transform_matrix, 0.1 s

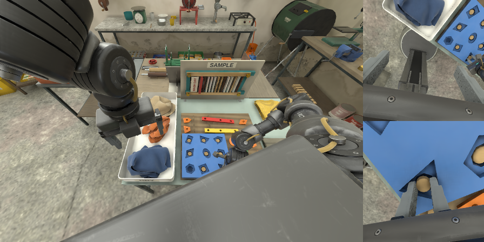R 197 -333 45, 0 0 -100, 80 -61 0, 23. L 316 19 480, 0 0 -100, 0 -100 0, 110. Camera 118 -28 789, 54 -22 -81, -38 -93 0
right matrix: 0.606 0.795 0.000 0.197 0.795 -0.606 -0.002 -0.333 -0.001 0.001 -1.000 0.045; gripper: 0.023
left matrix: 1.000 0.001 0.000 0.316 0.001 -1.000 0.001 0.019 0.000 -0.001 -1.000 0.480; gripper: 0.110

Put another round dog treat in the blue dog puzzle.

right matrix: 0.607 0.795 0.001 0.197 0.795 -0.607 -0.002 -0.332 -0.001 0.002 -1.000 0.043; gripper: 0.038
left matrix: 1.000 0.001 0.000 0.317 0.001 -1.000 0.000 0.019 0.000 0.000 -1.000 0.480
